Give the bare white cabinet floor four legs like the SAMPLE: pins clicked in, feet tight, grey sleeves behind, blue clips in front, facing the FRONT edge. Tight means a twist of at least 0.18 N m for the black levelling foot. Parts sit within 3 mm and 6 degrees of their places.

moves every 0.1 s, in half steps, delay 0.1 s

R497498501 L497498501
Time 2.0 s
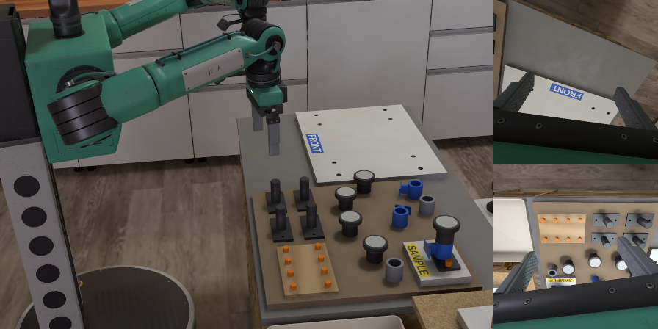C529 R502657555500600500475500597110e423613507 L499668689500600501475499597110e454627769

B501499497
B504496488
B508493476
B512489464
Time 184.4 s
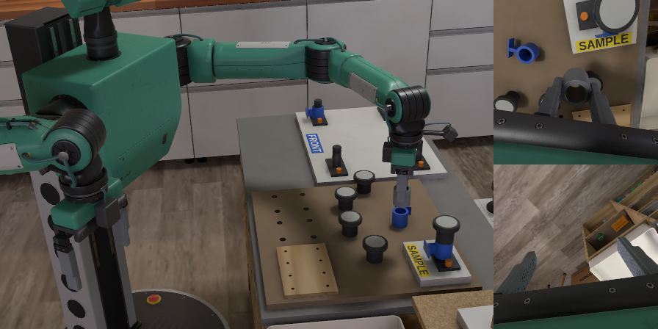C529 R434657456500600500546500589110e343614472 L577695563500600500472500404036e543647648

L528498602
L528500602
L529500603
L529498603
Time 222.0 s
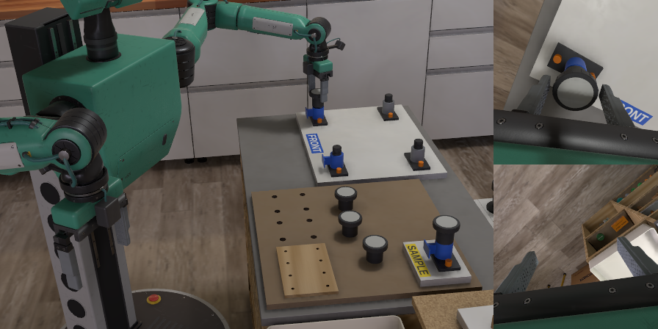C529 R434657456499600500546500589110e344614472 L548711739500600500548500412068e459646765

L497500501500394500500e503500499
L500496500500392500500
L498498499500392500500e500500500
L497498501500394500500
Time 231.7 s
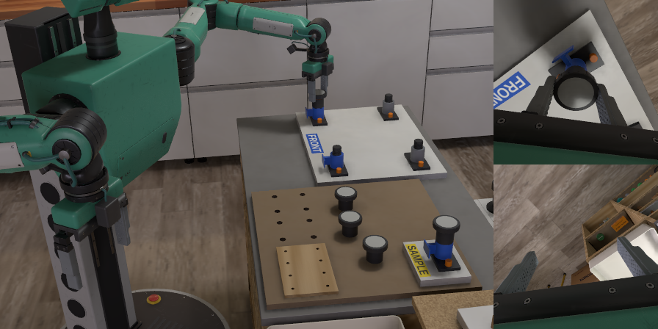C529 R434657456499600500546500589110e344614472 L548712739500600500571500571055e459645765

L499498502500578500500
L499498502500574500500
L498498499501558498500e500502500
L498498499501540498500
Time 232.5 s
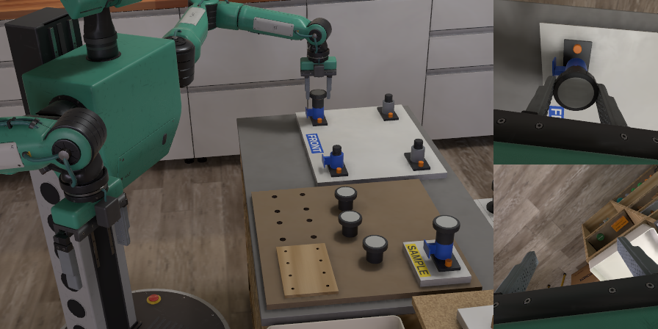C529 R434657456499600500546500589110e344614472 L548712739499600500600500493055e459645765

L497498501500530500500e497504501
L499498502498530499500
L500498500500532500500
L500498500501532498500
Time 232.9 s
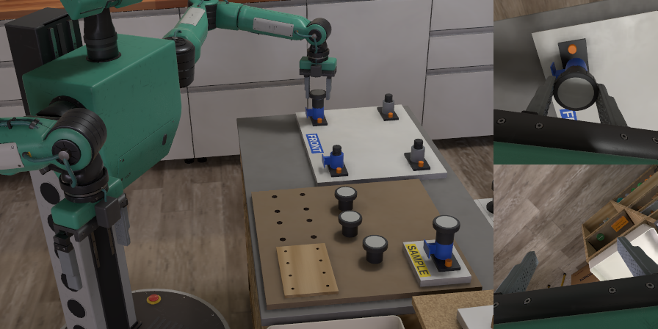C529 R434657456499600500546500589110e344614473 L548712739500600500595500470055e459645765

L500498500501530498500
L499498502499530497500
L499498502499532497500
L500498500501532498500e497504501
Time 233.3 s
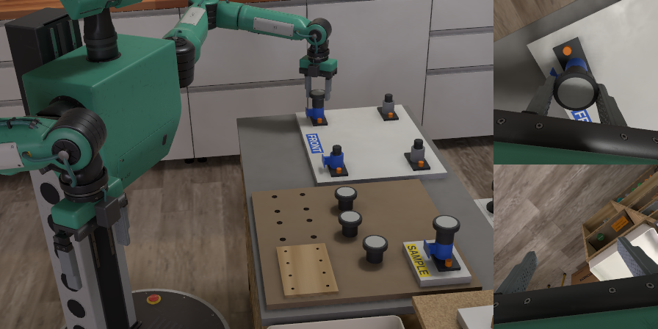C529 R434657456499600500546500589110e344614473 L548712739500600500586500448055e459645765

L500498500501530498500
L500498500499530497500
L498498499500496500500
hold
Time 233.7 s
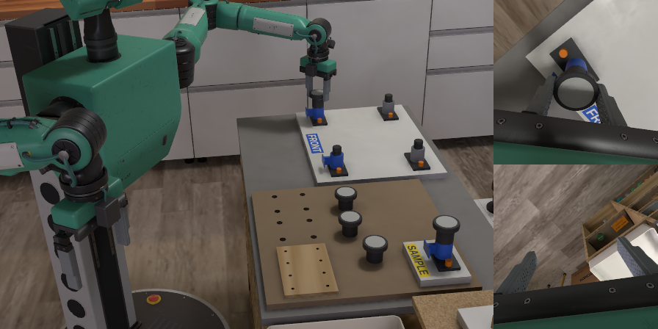C529 R434657456499600500546500589110e344614473 L547712740500600500572500431055e459645765

L499498502500494500500
hold
hold
L497498501500504500500
L497498501500510500500
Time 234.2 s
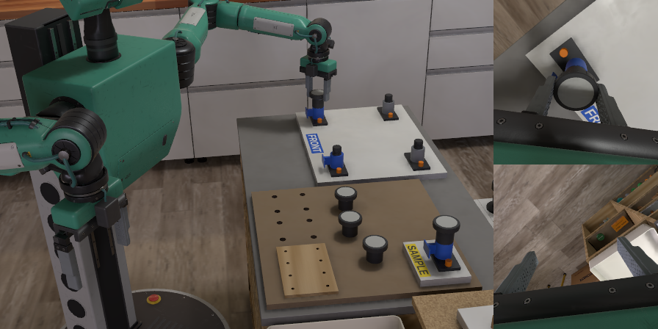C529 R434657456499600500546500589110e344614473 L548712740499600500576501435055e459645765

L498498499500508500500
hold
hold
L498498499500504500524
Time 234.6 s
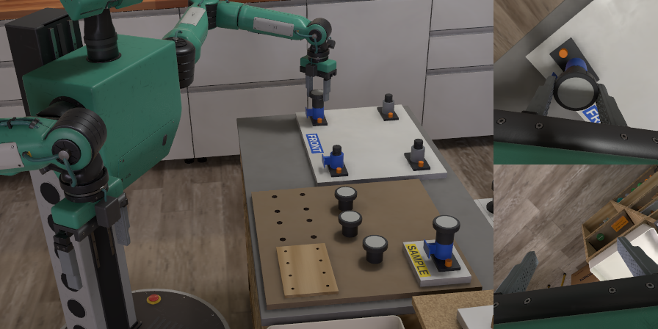C529 R434657456499600500546500589110e344614473 L548712740499600500574501432055e459645765

L498496499
hold
L497492501
L497476501
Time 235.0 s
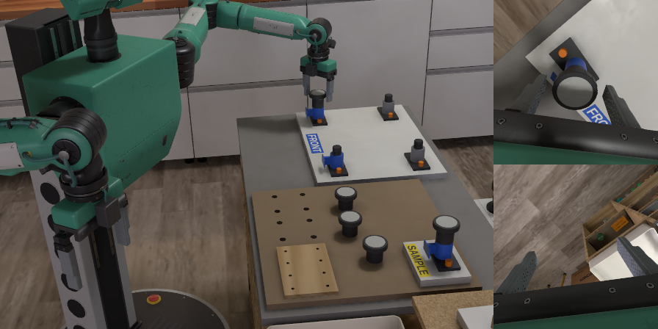C529 R434657456499600500546500589110e344614473 L548712739499600500573501431079e459645765

L499458497e497504501
L499442477e504510500
L501434453500498500500
L503442424500496500500
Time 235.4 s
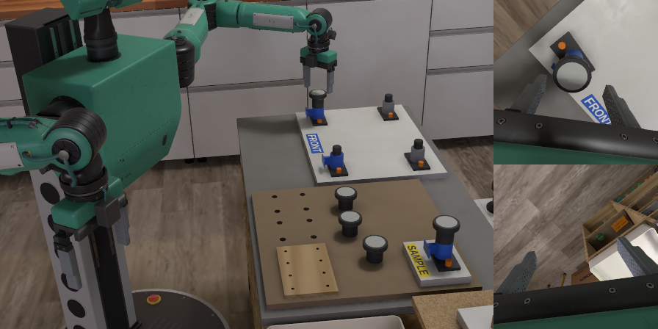C529 R434657456499600500546500589110e344614473 L548702736499600500573500431079e459646765

L502460405500496500500
L501474395500496500500
L500484393
L500490393500496500500e564516483
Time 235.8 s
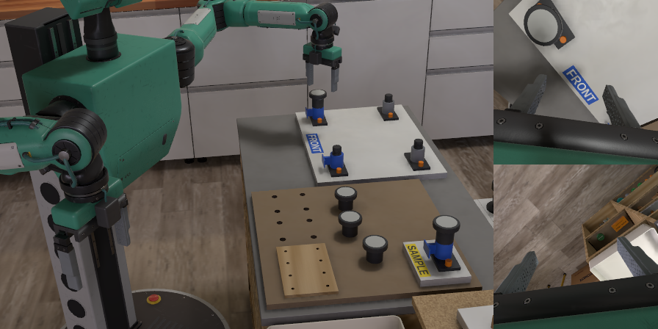C529 R434657456499600500546500589110e344614472 L549694715500600501575501434079e468646764

L503496392
L503498392498496499500
L501500391497496501500
L503500392
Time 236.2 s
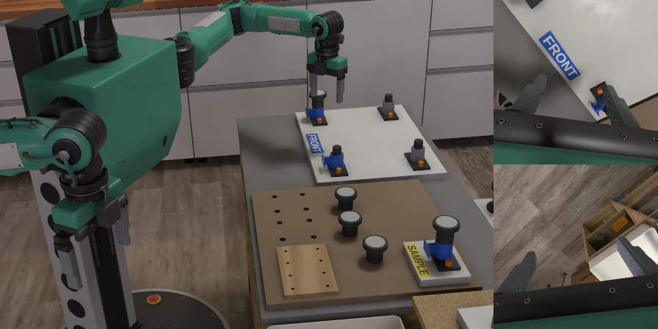C529 R434657456499600500546500589110e344614473 L550693691500600500577500436079e483648759

L503500392500496500500
L503500392
L502500394498496499500
L500504393
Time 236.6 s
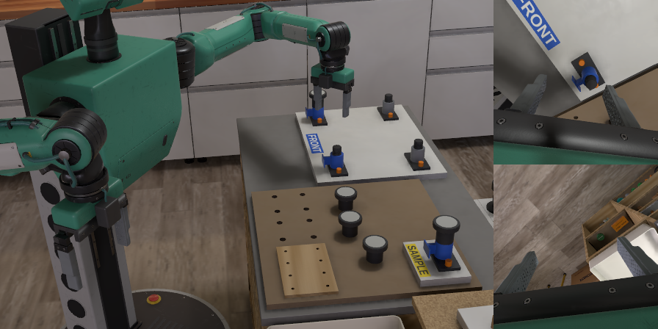C529 R434657456499600500546500589110e344614473 L551694668500600501578500438079e502651749

L502508394500496500500e581508428
L502510394500496500500
L503512392498496499500
L502518394498496499500
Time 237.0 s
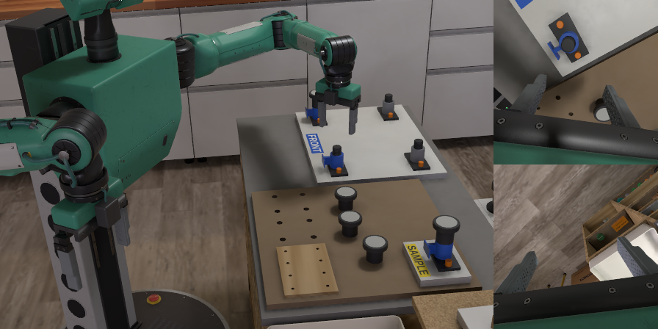C529 R434657456499600500546500589110e343615473 L552696644500600501580500440079e519653733

L503524396500496500500
L503530401
L503536403498496499500
L502544414498496499500e535518421
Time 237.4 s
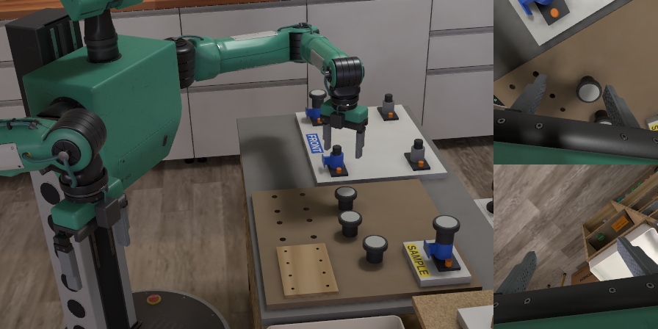C529 R434657456499600500546500589110e343615473 L553702621500600501582500442079e532657713

L499548431e525518434
L499546456498498499500e514516458
L500538479e505518478
L500522496
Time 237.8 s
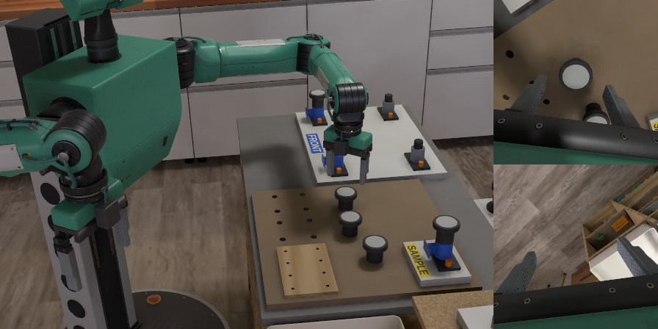C529 R434657456499600500546500589110e343615473 L553712607500600501583500444079e538661700

R498498503 L500506500
hold
hold
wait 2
L500498504
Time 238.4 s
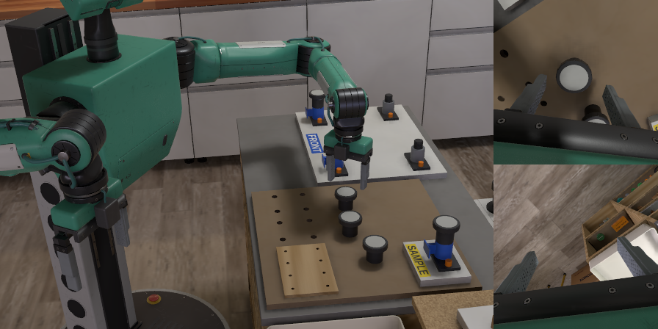C529 R434657456500600500546500589110e343615473 L553714607501600500583500444079e538663699

L499498506
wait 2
L499500502
hold
L499508502
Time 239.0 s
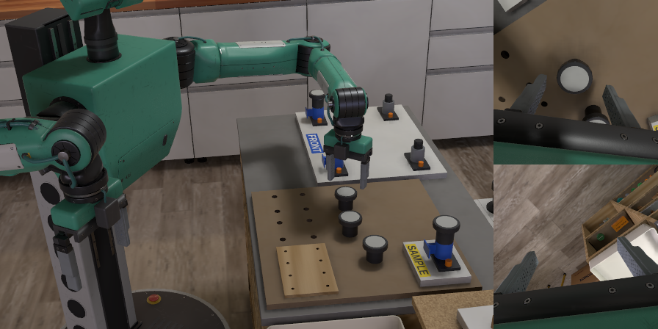C529 R434657456500600500546500589110e343615473 L553714607501600500583500444079e538663699

L497522501
L496534500
L497540501
L496536503
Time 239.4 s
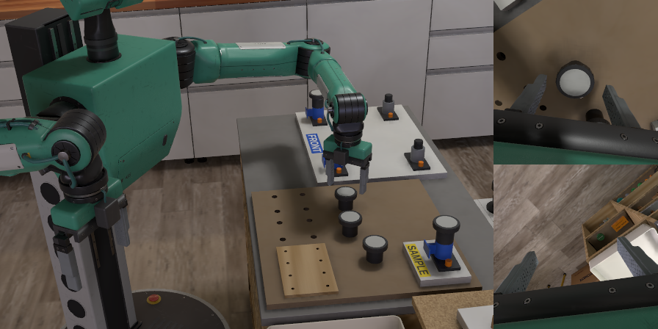C529 R434657456500600500546500589110e343615473 L553718607500600500583500444079e538664699

L496526503
L499516502
hold
L499500502
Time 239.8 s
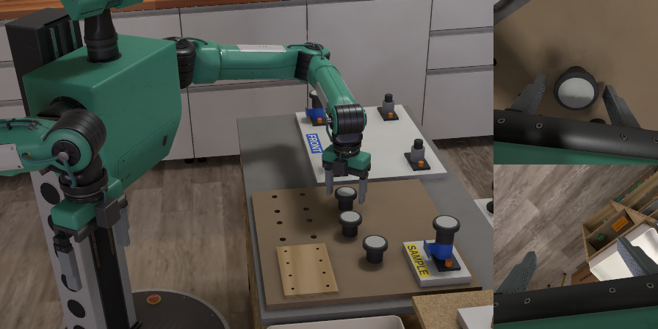C529 R434657456500600500546500589110e343615473 L553725607501600500583500444079e537667699

hold
hold
L499498502499500502465
hold
L499498502500500500500
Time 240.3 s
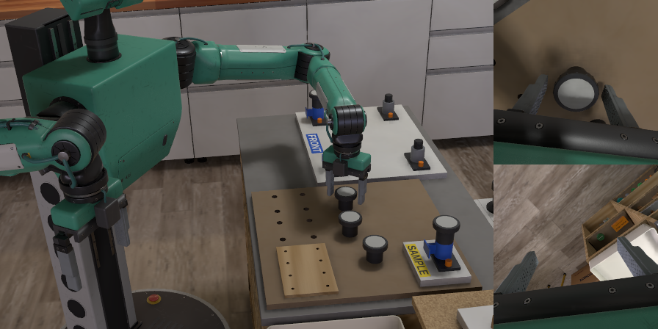C529 R434657456500600500546500589110e343615473 L553725607500600500583500444064e537667699

hold
L500486504500498500500
L502466508500492500500
L510446524500484500500
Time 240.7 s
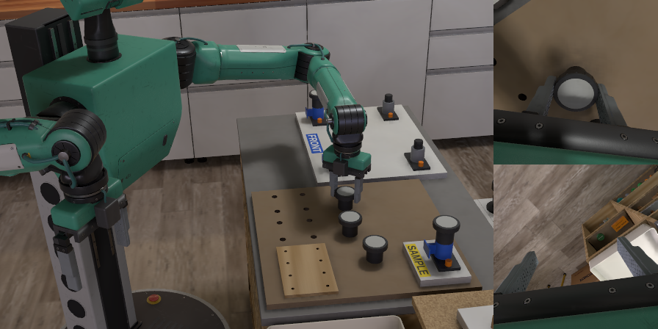C529 R434657456500600500546500589110e343615473 L553724607500600500583500445054e537667699

L518434546500476500500
L528436568500470500500
L535444586500466500500
L541454596500464500500e468472569
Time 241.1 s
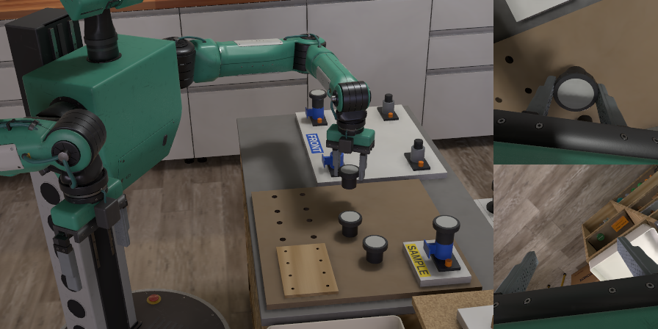C529 R434657456500600500546500589110e343615473 L556711616500600500591500460054e535662707

L543462599502464501500e467476564
L542470601502466501500e464484560
L542474601501466498500e462482559
L543480604501464498500
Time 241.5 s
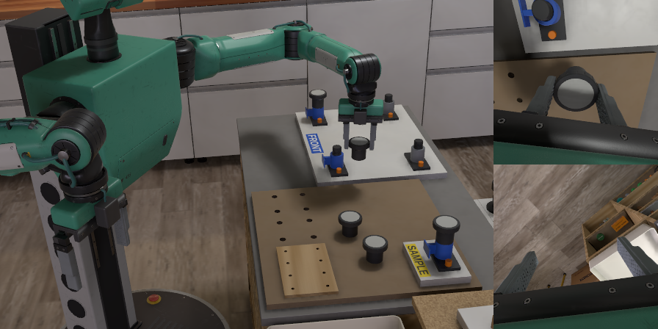C529 R434657456500600500546500589110e343615473 L566703637499600500599501485054e527657722

L543482604500464500500
L543486604500464500500
L543492604502464501500
L543496604503466499500
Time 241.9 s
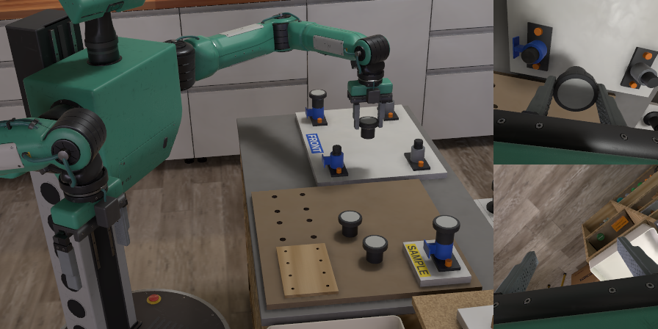C529 R434657456500600500546500589110e343615473 L575699660500600500599500513054e518655734

L543496604501466498500e471492527
L543498604501464498500e475490525
L543500604501464498500
L543500604501464498500
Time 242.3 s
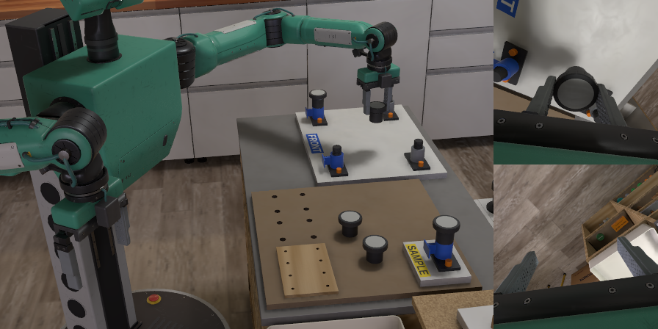C529 R434657456500600500546500589110e343615473 L585699683499600500592500539054e512653740

L543498604500464500500
L543500604500466500500
L543500604501466498500
L543500604503464499500
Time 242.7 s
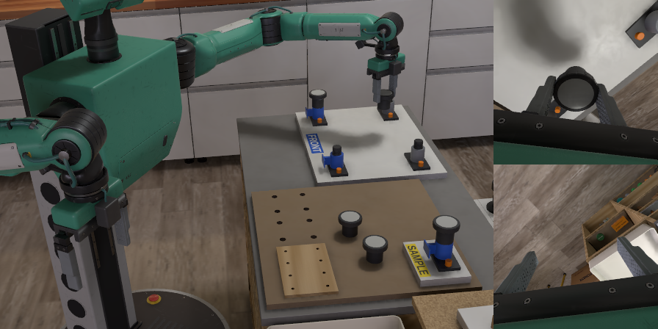C529 R434657456500600500546500589110e343615473 L594699705499600499579501562054e509653743

L543502604503464499500
L541504599501466498500
L537504589501470498500
L530504574503474499500
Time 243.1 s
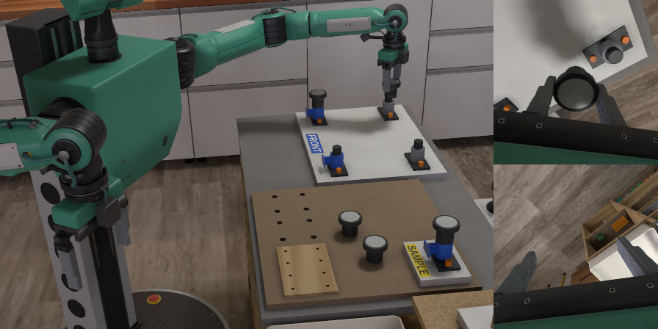C529 R434657456500600500546500589110e343615473 L604700728499600499559501580054e512653740

L523506554503480499500
L513504535503488499500e516496484
L504500514501496498500e508494493
hold
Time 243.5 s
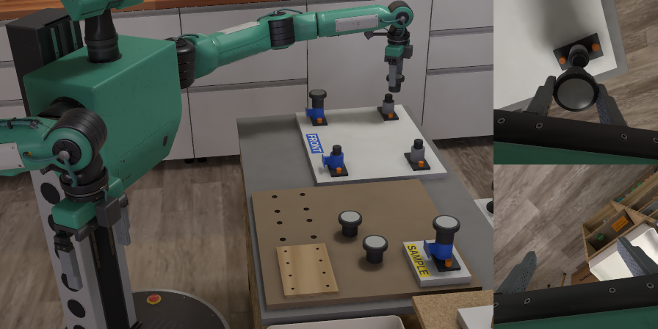C529 R434657456499600500546500589110e343615473 L609702741499600500546500589054e516653736

hold
hold
hold
hold
L497496496
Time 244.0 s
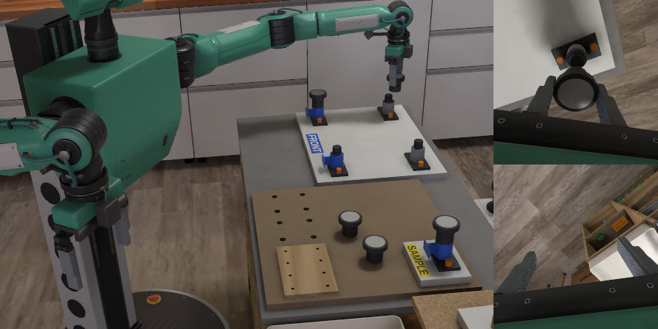C529 R434657456499600500546500589110e343615473 L609702741500600500546500589054e516653736

hold
hold
hold
L484506507500490500500
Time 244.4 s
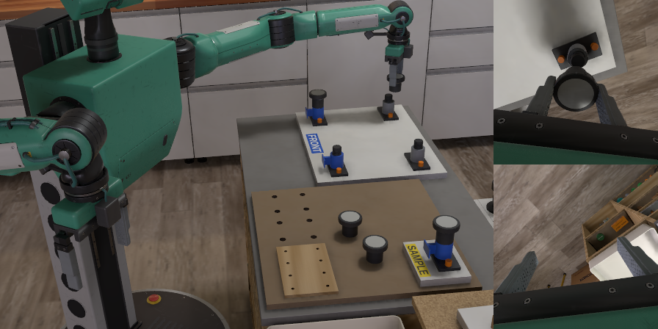C529 R434657456499600500546500589110e343615473 L609702740500600500546500589054e516653736

L473516512500480500500
L473518512500478500500
L484516505500478500500
L493516501500478500500
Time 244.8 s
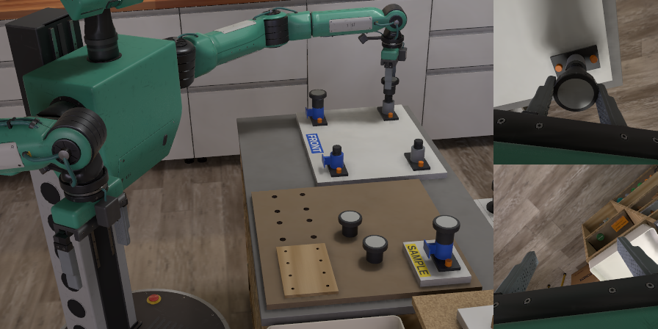C529 R434657456500600500546500589110e343615473 L605705743500600500534500594054e512654740

L497516501500480500500
L497510501498488499500
hold
L498496499500498500500
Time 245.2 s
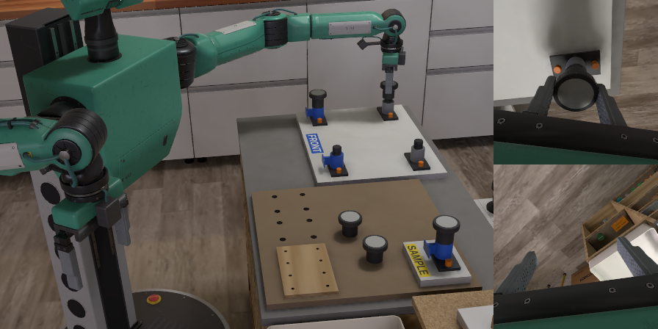C529 R434657456499600500546500589110e343615473 L605709743500600500523500597054e511654741

hold
L498496499
hold
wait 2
L497496501
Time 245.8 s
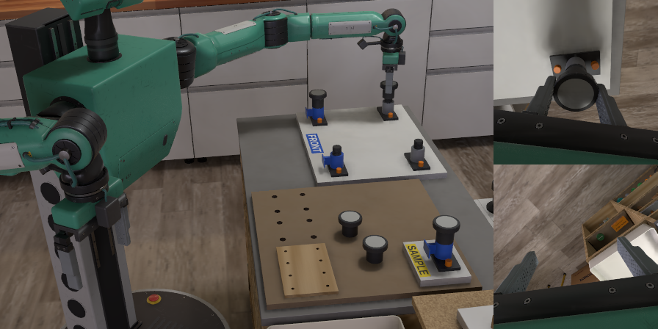C529 R434657456499600500546500589110e343615473 L605709743500600500522500598054e511654741

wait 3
L497502501
L497508501
L497508501
L497504501500508500500
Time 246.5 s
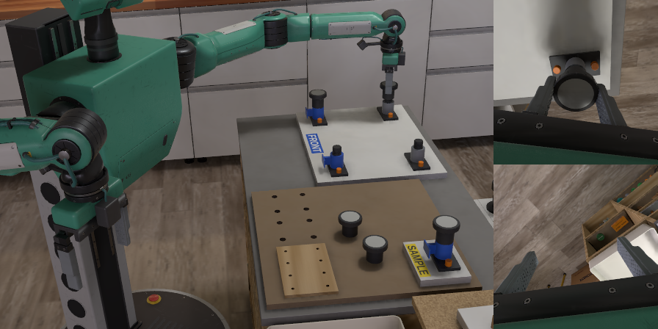C529 R434657456499600500546500589110e343615473 L605709743500600500522500598054e511655741

L498500499500544500500
L498500499500582500500
L498502499500600500500
L496500500500604500500
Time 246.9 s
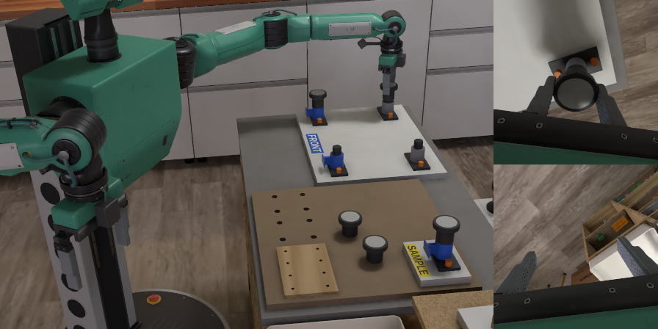C529 R434657456499600500546500589110e343615473 L605710743500600500552500586054e511655740

L496500500500604500500
L497502501500604500500
L498502499500606500500
L498502499500606500500
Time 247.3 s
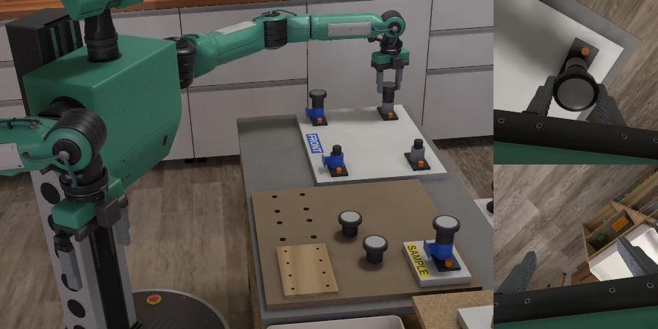C529 R434657456499600500546500589110e343615473 L605710743500600500597500525054e511655741

L498502499500604500500
L496502500500604500500e502496501
L496502500500604500500
L496502500499604502500
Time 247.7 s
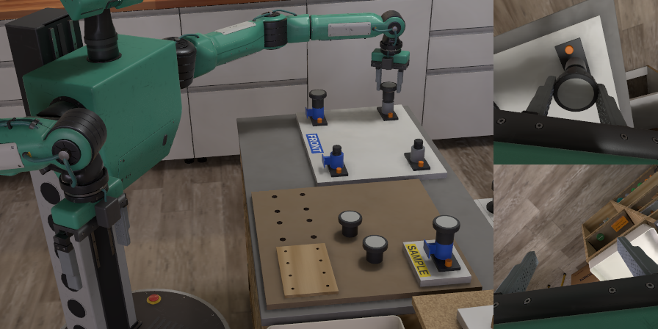C529 R434657456499600500546500589110e343615473 L605710743500600500586500449054e511655741

L496502500501604503500
L496502500502604501500
L496502500499606502500
L497502501501606503500
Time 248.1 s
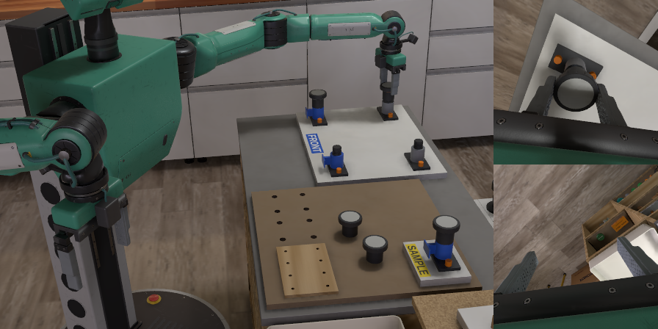C529 R434657456499600500546500589110e343615473 L605710743501600500525500403054e511655741

L496502500502604501500
L496502500500604500500
L497502501502604501500
L497502501502604501500e504496497
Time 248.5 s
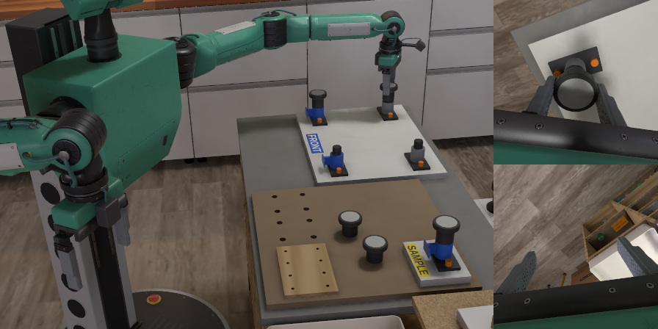C529 R434657456499600500546500589110e343615473 L605710743501600500449500414054e511655741

L497502501502604501500
L497502501502604501500
L497502501502604501500
L497502501502604501500
